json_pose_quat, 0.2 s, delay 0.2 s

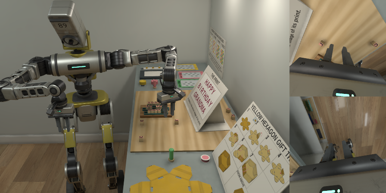R 445 -77 106, 0 0 -100, -15 -99 0, 28. L 413 433 106, 0 0 -100, 29 -96 0, 28. Base. Camera 1611 118 790, -89 14 -43, 17 98 -3
{"right": {"position": [0.445, -0.077, 0.106], "rotation": [0.001, -0.997, 0.074, -0.001], "gripper": 0.028}, "left": {"position": [0.413, 0.433, 0.106], "rotation": [0.001, -0.989, -0.147, 0.001], "gripper": 0.028}, "base": [0.000, 0.000, 0.000]}

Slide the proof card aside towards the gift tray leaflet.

{"right": {"position": [0.445, -0.078, 0.106]}, "base": [0.000, 0.000, 0.140]}
